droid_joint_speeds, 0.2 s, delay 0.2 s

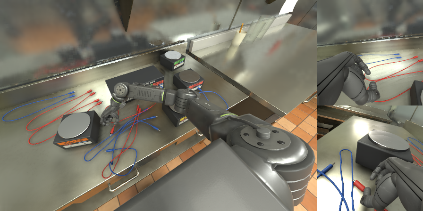R joints 57 21 -67 75 97 -66 -23, 487 26 31, -43 15 -89, 32 95 0, 10, tips 14 24 90, 15 55 91, 5 36 63, -8 34 55, -18 32 50. L joints 112 80 -116 103 85 -37 57, 562 361 208, 20 -51 -84, -94 -34 -2, 10, tips 15 -24 90, 14 -55 92, 5 -36 62, -8 -34 55, -18 -33 50. Torso joints 790. Base. Head -30 51. Camera 119 -37 554, 54 -32 -78, -51 -86 0

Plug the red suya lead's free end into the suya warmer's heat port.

[-0.13, 0.18, -0.14, 0.40, -0.46, 0.48, 0.80, 0.88, 0.000, 0.000, 0.000, 0.000, 0.000, 0.000, 0.000, 0.000, 0.000, 0.000, 0.000, 0.000, 0.000, 0.000, 0.000, 0.00, 0.00, 0.00, -0.01, 0.01, 0.00, -0.01, 0.88, 0.000, 0.000, 0.000, 0.000, 0.000, 0.000, 0.000, 0.000, 0.000, 0.000, 0.000, 0.000, 0.000, 0.000, 0.000, 0.000, 0.000, 0.000, 0.00, 0.00, 0.00]
